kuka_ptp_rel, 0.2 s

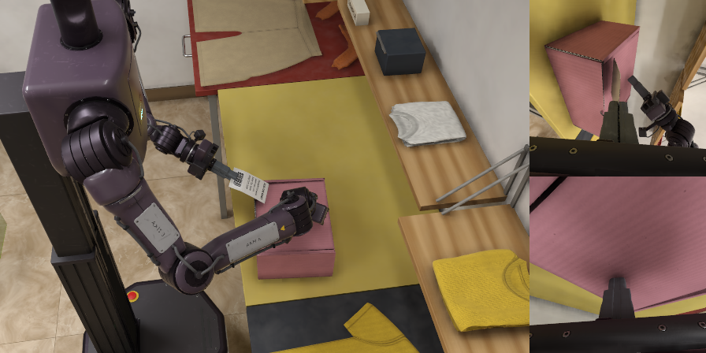R joints 23 22 -40 77 -47 -33 32, 528 -33 134, 30 45 -84, -82 57 1, 0. L joints -6 53 -77 109 45 -2 -55, 329 99 173, 81 -47 -36, 37 -8 93, 0. Torso joints 945. Base. Camera 272 -982 1397, 9 65 -75, 99 -14 -1

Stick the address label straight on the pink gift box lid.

R: GRIP(0.1)
L: PTP_REL {A1 -0.05, A2 -0.65, A3 0.01, A4 -1.04, A5 -0.03, A6 0.41, A7 0.17}
L: GRIP(0.0)
